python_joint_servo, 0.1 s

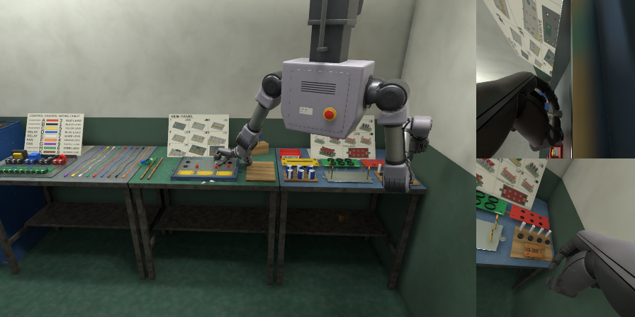R joints 3 11 124 9 -90 6, 460 -309 1006, 0 0 -100, 100 0 0, 3, tips 15 33 124, 22 60 126, 5 43 75, -11 40 66, -27 38 60. L joints 2 30 43 -40 -72 74, 222 723 812, -65 44 -62, -35 -90 -27, 3, tips 14 -33 108, 22 -56 110, 5 -45 63, -12 -43 56, -28 -40 51. Torso joints 552. Base. Camera -1125 -357 1599, 76 51 -40, 55 -83 -1
right.servo_j([0.045, 0.197, 2.170, 0.159, -1.563, 0.112])
right.gripper.move(0.003)
right.move_thumb(0.015, 0.033, 0.124)
right.move_index(0.022, 0.060, 0.126)
right.move_middle(0.005, 0.043, 0.075)
right.move_ring(-0.011, 0.040, 0.066)
right.move_little(-0.027, 0.038, 0.060)
left.servo_j([0.032, 0.520, 0.745, -0.701, -1.250, 1.289])
left.gripper.move(0.003)
left.move_thumb(0.014, -0.033, 0.108)
left.move_index(0.022, -0.056, 0.110)
left.move_middle(0.005, -0.045, 0.063)
left.move_ring(-0.012, -0.043, 0.056)
left.move_little(-0.028, -0.040, 0.051)
torso.move(0.552)
base.move(0.000, 0.000, 0.000)

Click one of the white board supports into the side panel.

right.gripper.move(0.004)
right.move_thumb(0.016, 0.033, 0.125)
right.move_index(0.021, 0.060, 0.125)
right.move_middle(0.005, 0.043, 0.074)
right.move_ring(-0.011, 0.040, 0.067)
left.gripper.move(0.004)
left.move_thumb(0.014, -0.032, 0.108)
left.move_ring(-0.012, -0.042, 0.056)
left.move_little(-0.027, -0.039, 0.051)
